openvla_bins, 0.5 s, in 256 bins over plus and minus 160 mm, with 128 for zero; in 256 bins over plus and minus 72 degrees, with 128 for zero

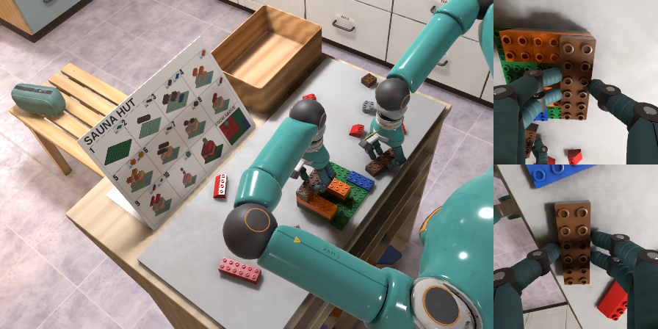R 349 -16 1278, 14 58 80, -59 -60 54, 32, tips 0 -25 146, 12 24 147, -12 23 147. L 158 36 1210, 14 57 81, -79 -43 44, 25, tips 0 21 145, 12 -21 146, -12 -21 146. Base. Camera 1951, -13 -59 -80

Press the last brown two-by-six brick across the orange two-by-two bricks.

128 128 128 128 128 128 23 128 146 121 128 115 123 128 115 123 129 131 132 128 128 128 21 128 128 128 128 128 128 128 128 128 128 128 128
